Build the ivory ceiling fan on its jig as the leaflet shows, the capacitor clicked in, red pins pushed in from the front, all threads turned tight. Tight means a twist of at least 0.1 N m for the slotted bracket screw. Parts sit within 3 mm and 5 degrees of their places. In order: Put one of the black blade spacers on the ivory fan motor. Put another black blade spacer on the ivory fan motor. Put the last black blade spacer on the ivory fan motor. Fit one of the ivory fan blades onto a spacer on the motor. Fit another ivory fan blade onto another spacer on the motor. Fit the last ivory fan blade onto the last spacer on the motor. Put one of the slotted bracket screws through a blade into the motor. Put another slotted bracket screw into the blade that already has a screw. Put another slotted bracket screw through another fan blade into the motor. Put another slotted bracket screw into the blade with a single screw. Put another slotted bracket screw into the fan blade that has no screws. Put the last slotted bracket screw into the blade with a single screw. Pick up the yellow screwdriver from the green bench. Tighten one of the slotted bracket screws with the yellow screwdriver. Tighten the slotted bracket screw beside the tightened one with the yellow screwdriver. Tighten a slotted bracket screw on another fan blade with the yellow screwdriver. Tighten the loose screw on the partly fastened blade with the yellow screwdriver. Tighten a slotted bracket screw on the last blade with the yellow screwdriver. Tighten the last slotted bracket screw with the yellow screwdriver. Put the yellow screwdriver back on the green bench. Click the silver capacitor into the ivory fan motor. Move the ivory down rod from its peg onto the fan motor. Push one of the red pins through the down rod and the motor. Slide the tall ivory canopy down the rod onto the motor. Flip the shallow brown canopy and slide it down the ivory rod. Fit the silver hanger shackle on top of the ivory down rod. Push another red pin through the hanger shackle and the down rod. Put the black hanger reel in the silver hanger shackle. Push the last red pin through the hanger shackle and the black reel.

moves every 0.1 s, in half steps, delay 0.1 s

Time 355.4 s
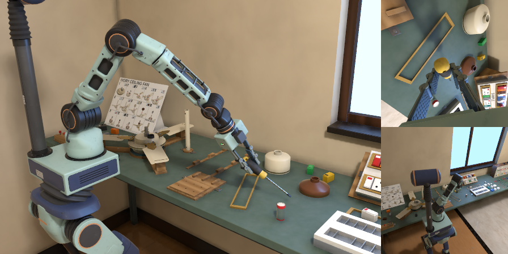C518 R548638565547583529565445552033e445524536

R401448505554494531500e435524410
R406448498554492535500
R409452489552492541500
R419458488548490543500
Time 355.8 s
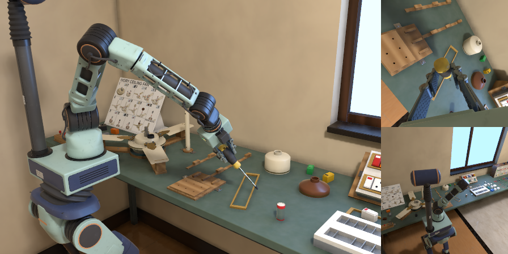C518 R530628565529576558575444535033e435528523

R427464484546490547500
R433470478543490547500
R440480478542488549500
R449494479538486551500
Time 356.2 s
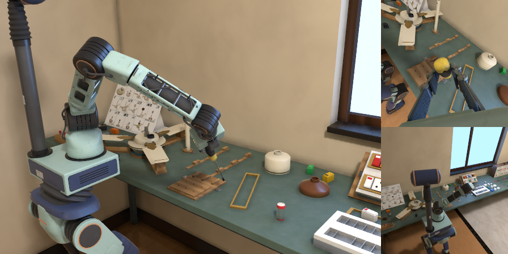C518 R512619561498554584591465524033e438541512

R458510477537486553500
R468530479533486548500
R478552486528488537500
R488558492517492525500
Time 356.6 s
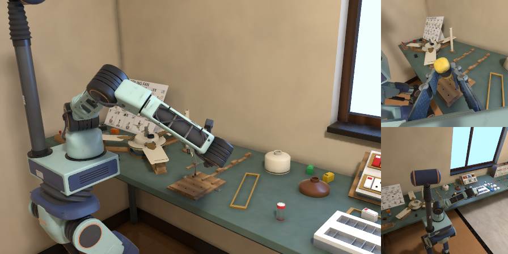C518 R503623556474525593596493528033e449562505

R494546498508496513500
R499528502
R500512500
hold
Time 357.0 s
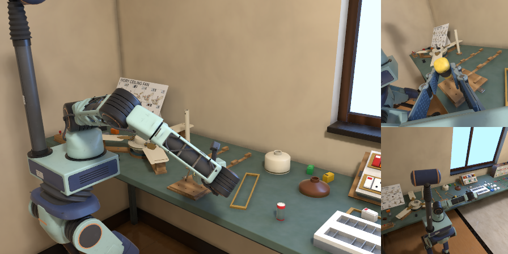C518 R502632556470517594595499531033e453570504

hold
hold
R500512500
R501522498497500501500
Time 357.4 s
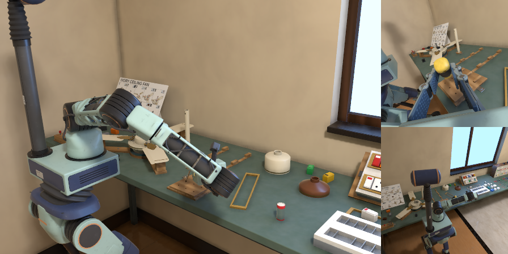C518 R502632555470518594595499531033e452570504

R502518497491500499500
R502506497483500496500
R501504498477500492500
R501504498475500491500
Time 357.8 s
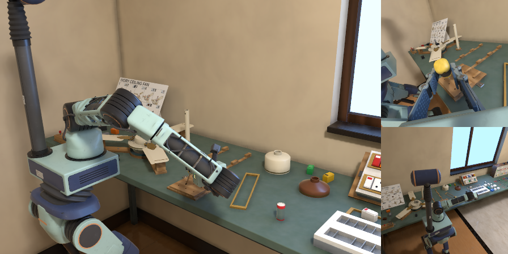C518 R503635555470526592595500531033e452565506

R501502498477500492500
R501502498480500494500
R501500498480500494500
R502500497478500493500
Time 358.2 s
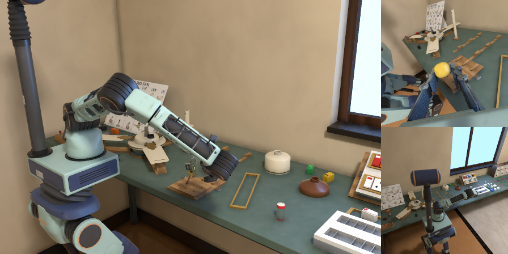C518 R503636554472542586595500531033e451556509

R501502498479500491500
R501502498481500492500
R499502497478500493500
R499502497476500494500
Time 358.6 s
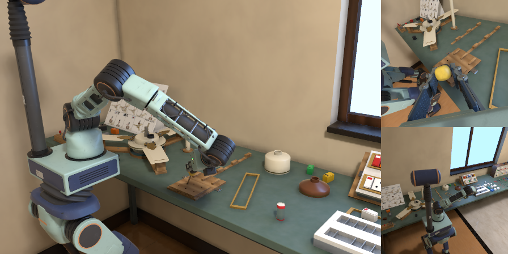C518 R503636554475556579595499531032e448547513

R501500498478500493500
R501502498480500494500
R501502498483498496500
R500498500488498497490
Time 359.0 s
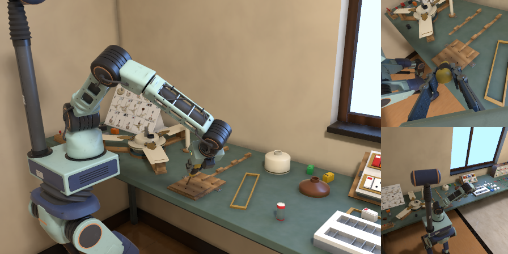C518 R503636553478569569595500531032e446539518

R500484500494500498490
R500470500498500499490
R500466500
R500470500
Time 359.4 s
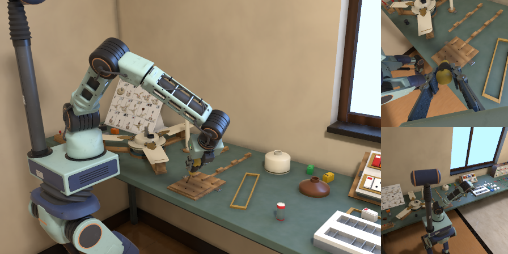C518 R503632553479572566595500531031e444535521

R500482500
hold
hold
hold
